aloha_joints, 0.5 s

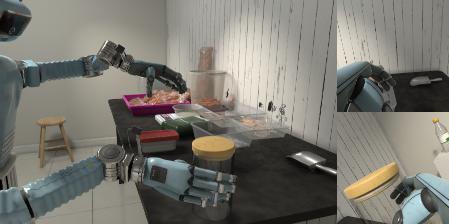R joints 18 52 -7 108 -17 -52 141, 661 -405 105, 86 38 -34, 43 -90 9, 103, tips 16 30 127, 25 151 126, 6 150 126, -11 147 121, -28 141 106. L joints 95 48 -59 110 42 -76 109, 649 -55 264, 15 -55 -82, -98 -18 -7, 108, tips 16 -23 126, 25 -155 127, 6 -155 127, -11 -156 122, -28 -156 103. Torso joints 252. Camera 400 -959 406, 26 94 -23, 96 -27 -1
[1.664, 0.845, -1.025, 1.920, 0.726, -1.332, 1.903, 1.00, 0.016, -0.023, 0.126, 0.025, -0.155, 0.127, 0.006, -0.155, 0.127, -0.011, -0.156, 0.122, -0.028, -0.156, 0.103, 0.312, 0.904, -0.124, 1.887, -0.294, -0.912, 2.457, 0.96, 0.016, 0.030, 0.127, 0.025, 0.151, 0.126, 0.006, 0.150, 0.126, -0.011, 0.147, 0.121, -0.028, 0.141, 0.106, 0.252]

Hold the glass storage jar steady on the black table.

[1.725, 0.639, -1.069, 1.782, 0.690, -1.299, 1.893, 1.00, 0.016, -0.023, 0.126, 0.025, -0.155, 0.127, 0.007, -0.155, 0.127, -0.011, -0.156, 0.122, -0.028, -0.156, 0.103, 0.373, 0.802, -0.245, 2.075, -0.390, -1.166, 2.407, 0.80, 0.016, 0.046, 0.129, 0.025, 0.132, 0.130, 0.006, 0.136, 0.128, -0.011, 0.142, 0.123, -0.028, 0.141, 0.107, 0.252]
